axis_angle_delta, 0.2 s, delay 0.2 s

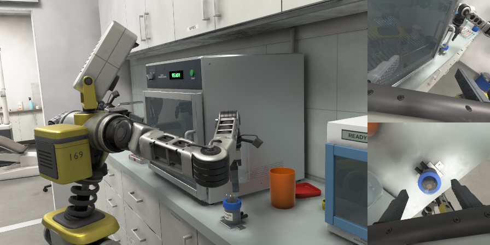R 309 -395 140, 4 -2 -100, -77 -63 -2, 84. L 323 140 310, 26 -91 -33, -95 -29 5, 110. Base. Camera -531 -997 499, 71 69 -15, 69 -72 -6

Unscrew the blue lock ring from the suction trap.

right position: -0.5 0.5 -0.7; rotation: 0.37 0.63 -0.69 3.0
left position: 0.0 0.0 0.0
